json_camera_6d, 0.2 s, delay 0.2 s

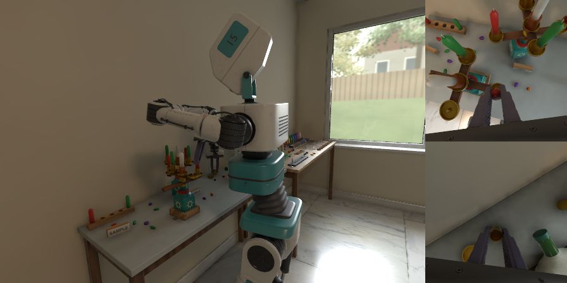R 17 228 1698, 1 95 31, 98 -7 19, 26. L -82 103 1143, -25 93 25, 32 -17 93, 19. Base. Camera 528, -4 -99 -16
{"right": {"position": [0.017, 0.228, 1.698], "rotation": [-0.199, -0.301, 0.933, 0.980, -0.071, 0.186], "gripper": 0.026}, "left": {"position": [-0.082, 0.103, 1.143], "rotation": [-0.915, -0.316, 0.252, 0.315, -0.167, 0.934], "gripper": 0.019}, "base": [0.000, 0.000, 0.000]}

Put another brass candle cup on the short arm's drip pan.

{"right": {"position": [0.017, 0.228, 1.698], "rotation": [-0.199, -0.302, 0.932, 0.980, -0.070, 0.186], "gripper": 0.000}, "left": {"position": [-0.082, 0.104, 1.143], "rotation": [-0.915, -0.314, 0.252, 0.315, -0.169, 0.934], "gripper": 0.033}, "base": [0.000, 0.000, 0.000]}
